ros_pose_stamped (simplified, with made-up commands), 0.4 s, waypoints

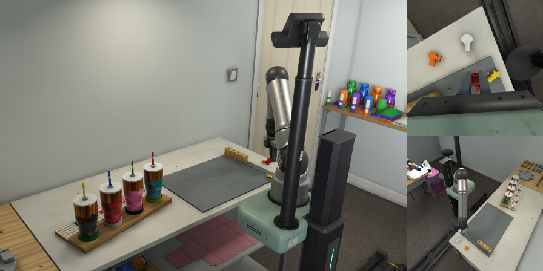R 420 -373 90, -3 -8 -100, -93 36 0, 15. Base. Camera -760 1164 986, 69 -61 -38, -66 -76 2
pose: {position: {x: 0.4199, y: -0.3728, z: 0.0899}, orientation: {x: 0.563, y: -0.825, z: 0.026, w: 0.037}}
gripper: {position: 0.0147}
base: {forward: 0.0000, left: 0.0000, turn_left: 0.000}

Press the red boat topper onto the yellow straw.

pose: {position: {x: 0.4228, y: -0.2935, z: 0.1485}, orientation: {x: 0.724, y: -0.684, z: -0.061, w: 0.064}}
gripper: {position: 0.0000}
base: {forward: 0.0000, left: 0.0001, turn_left: 0.000}
